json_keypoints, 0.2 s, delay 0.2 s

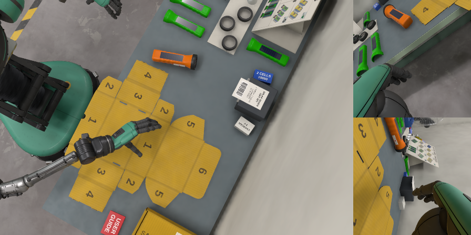R 681 14 116, 76 9 -64, 6 98 21, 96, tips 15 -12 123, 21 106 124, 4 106 125, -13 107 122, -28 104 102. L 294 403 44, -11 0 -99, -99 0 11, 96, tips 15 12 123, 21 -106 124, 4 -106 125, -13 -107 122, -28 -104 102. Base. Camera 829 -69 1339, -7 16 -99, 91 42 0
{"right": {"points": [590.0, 2.7, 193.3, 678.0, -42.6, 104.0, 684.4, 70.7, 128.3], "thumb": [15.0, -12.1, 123.1], "index": [21.1, 105.7, 124.2], "middle": [4.0, 106.3, 125.3], "ring": [-12.5, 106.7, 121.6], "little": [-28.2, 104.4, 102.2]}, "left": {"points": [307.4, 403.2, 163.3, 236.1, 403.1, 50.7, 351.3, 402.9, 37.5], "thumb": [15.0, 12.0, 123.1], "index": [21.1, -105.7, 124.2], "middle": [4.0, -106.2, 125.3], "ring": [-12.6, -106.9, 121.5], "little": [-28.1, -104.4, 102.2]}, "base": [0.0, 0.0, 0.000]}

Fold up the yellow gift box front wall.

{"right": {"points": [611.7, -38.7, 200.3, 648.6, -97.3, 86.5, 677.1, 14.6, 97.2], "thumb": [14.9, -12.0, 123.1], "ring": [-12.6, 106.7, 121.6]}, "left": {"points": [307.1, 403.3, 162.7, 235.7, 403.1, 50.1, 351.0, 402.9, 36.8]}}
